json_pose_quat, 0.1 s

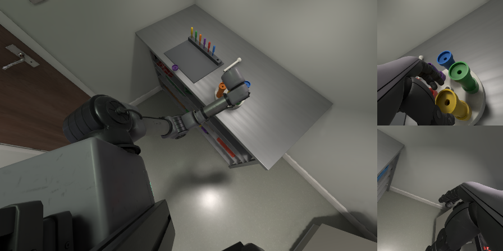R 486 -386 1225, 0 0 -100, 100 0 0, 96, tips 15 -12 123, 26 105 124, 5 106 125, -16 106 122, -40 102 103. L 568 371 1005, -1 -1 -100, -82 -57 1, 56, tips 15 -11 124, 24 -82 125, 5 -82 125, -11 -40 64, -27 -37 58. Base. Head 69 69. Camera 180 52 1613, 13 34 -93, 93 -36 0
{"right": {"position": [0.486, -0.386, 1.225], "rotation": [0.000, 0.707, 0.707, 0.000], "gripper": 0.096, "thumb": [0.015, -0.012, 0.123], "index": [0.026, 0.105, 0.124], "middle": [0.005, 0.106, 0.125], "ring": [-0.016, 0.106, 0.122], "little": [-0.040, 0.102, 0.103]}, "left": {"position": [0.568, 0.371, 1.005], "rotation": [0.005, 0.887, -0.463, -0.002], "gripper": 0.056, "thumb": [0.015, -0.011, 0.124], "index": [0.024, -0.082, 0.125], "middle": [0.005, -0.082, 0.125], "ring": [-0.011, -0.040, 0.064], "little": [-0.027, -0.037, 0.058]}, "base": [0.000, 0.000, 0.000], "head": [1.199, 1.199]}

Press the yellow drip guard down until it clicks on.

{"left": {"position": [0.583, 0.381, 1.010], "gripper": 0.057, "index": [0.023, -0.083, 0.125], "middle": [0.005, -0.083, 0.125], "ring": [-0.011, -0.040, 0.066]}}
